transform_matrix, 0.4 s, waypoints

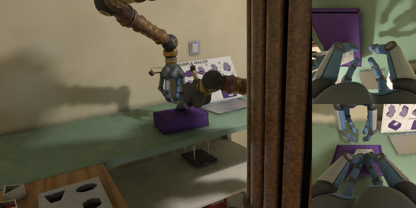R 603 44 987, 89 1 -46, -31 -72 -63, 2, tips 0 -10 179, 11 1 179, 0 12 179, -11 1 179. L 739 67 977, 0 0 -100, 69 72 0, 48, tips 0 34 179, 33 0 179, 0 -33 179, -33 0 179. Base. Camera -524 498 1299, 94 -25 -25, -28 -96 -9
right matrix: 0.333 -0.312 0.890 0.603 -0.699 -0.715 0.011 0.044 0.633 -0.625 -0.457 0.987; gripper: 0.002; thumb: 0.000 -0.010 0.179; index: 0.011 0.001 0.179; middle: 0.000 0.012 0.179; ring: -0.011 0.001 0.179
left matrix: -0.721 0.693 -0.002 0.739 0.693 0.721 -0.001 0.067 0.001 -0.002 -1.000 0.977; gripper: 0.048; thumb: 0.000 0.034 0.179; index: 0.033 0.000 0.179; middle: 0.000 -0.033 0.179; ring: -0.033 0.000 0.179
base: 0.000 0.000 0.000

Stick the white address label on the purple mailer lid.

right matrix: 0.337 -0.308 0.890 0.601 -0.700 -0.713 0.018 0.050 0.629 -0.629 -0.456 0.959; gripper: 0.000; thumb: -0.001 -0.002 0.175; index: 0.001 0.001 0.173; middle: -0.001 0.001 0.173; ring: 0.002 0.001 0.171
left matrix: -0.721 0.693 -0.002 0.714 0.693 0.721 0.000 0.053 0.002 -0.001 -1.000 0.950; middle: 0.000 -0.034 0.179
